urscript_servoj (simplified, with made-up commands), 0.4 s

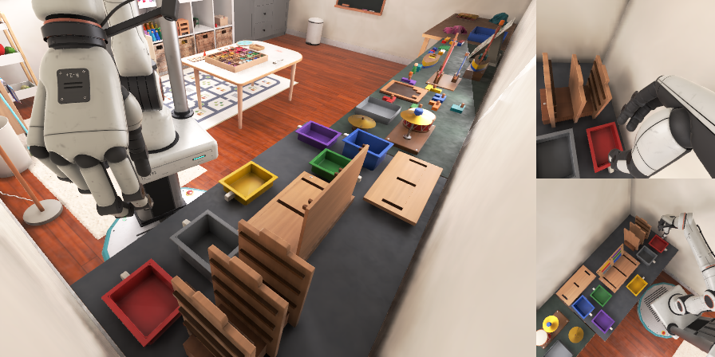R joints 19 -3 99 -19 66 -8, 568 -143 328, -12 14 -98, 88 -45 -17, 44, tips 22 33 177, 33 99 178, 9 98 178, -15 57 94, -30 56 85. Torso joints 416. Base. Camera 937 -184 632, -59 47 -66, 58 81 6
servoj([0.3243, -0.0512, 1.7295, -0.3277, 1.1527, -0.1318])
rq_move(172)
set_thumb([0.022, 0.033, 0.177])
set_index([0.033, 0.099, 0.178])
set_middle([0.009, 0.098, 0.178])
set_ring([-0.015, 0.057, 0.094])
set_little([-0.030, 0.056, 0.085])
set_torso([0.416])
set_base([0.000, 0.000, 0.0000])

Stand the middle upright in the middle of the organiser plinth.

servoj([0.1873, 0.1195, 1.5619, -0.5850, 1.1828, 0.3459])
rq_move(217)
set_thumb([0.023, 0.052, 0.173])
set_index([0.032, 0.088, 0.176])
set_middle([0.009, 0.088, 0.175])
set_ring([-0.014, 0.057, 0.090])
set_little([-0.029, 0.056, 0.082])
